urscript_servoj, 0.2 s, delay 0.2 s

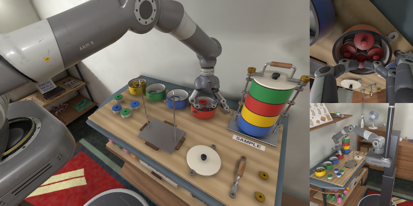R joints 17 71 4 56 -37 76 28, 688 -229 72, -22 -13 -97, 55 -83 -1, 9, tips 0 -18 157, 30 100 174, 0 14 159, -30 100 175. Torso joints 866. Base. Camera 115 -411 582, 58 52 -62, 60 -79 -11
servoj([0.3042, 1.2389, 0.0662, 0.9822, -0.6523, 1.3218, 0.4822])
rq_move(240)
set_thumb([0.000, -0.018, 0.157])
set_index([0.030, 0.100, 0.174])
set_middle([0.000, 0.014, 0.159])
set_ring([-0.030, 0.100, 0.175])
set_torso([0.866])
set_base([0.000, 0.000, 0.0000])

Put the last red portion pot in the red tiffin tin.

servoj([0.3041, 1.2383, 0.0663, 0.9861, -0.6509, 1.3166, 0.4850])
rq_move(241)
set_thumb([0.000, -0.019, 0.157])
set_index([0.030, 0.100, 0.175])
set_middle([0.000, 0.015, 0.159])
set_base([0.000, 0.000, -0.0005])
